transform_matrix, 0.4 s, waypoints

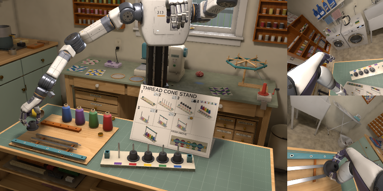R 368 -746 105, 0 -1 -100, 45 -89 1, 31, tips 15 23 124, 24 70 125, 6 68 125, -10 40 59, -21 40 53. L 557 -96 635, 0 0 -100, -100 0 0, 96, tips 15 12 123, 21 -106 124, 4 -106 125, -13 -107 122, -28 -104 102. Base. Camera 1739 -423 840, -90 16 -40, 17 99 2
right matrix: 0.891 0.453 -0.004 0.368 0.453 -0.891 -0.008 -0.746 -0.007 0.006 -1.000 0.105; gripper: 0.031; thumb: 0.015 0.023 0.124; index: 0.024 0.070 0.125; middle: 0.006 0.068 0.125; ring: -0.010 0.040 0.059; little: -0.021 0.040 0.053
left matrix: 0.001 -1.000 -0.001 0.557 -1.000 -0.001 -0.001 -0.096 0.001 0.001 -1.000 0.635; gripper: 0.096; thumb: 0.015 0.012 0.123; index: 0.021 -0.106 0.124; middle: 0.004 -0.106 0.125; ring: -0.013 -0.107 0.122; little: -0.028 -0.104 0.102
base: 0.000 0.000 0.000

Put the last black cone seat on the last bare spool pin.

right matrix: 0.732 0.681 -0.001 0.435 0.681 -0.732 -0.004 -0.675 -0.004 0.002 -1.000 0.137; gripper: 0.016; thumb: 0.016 0.037 0.121; index: 0.023 0.064 0.124; middle: 0.006 0.063 0.123; ring: -0.011 0.042 0.056; little: -0.021 0.041 0.051
left matrix: 0.001 -1.000 -0.001 0.558 -1.000 -0.001 -0.001 -0.096 0.001 0.001 -1.000 0.634
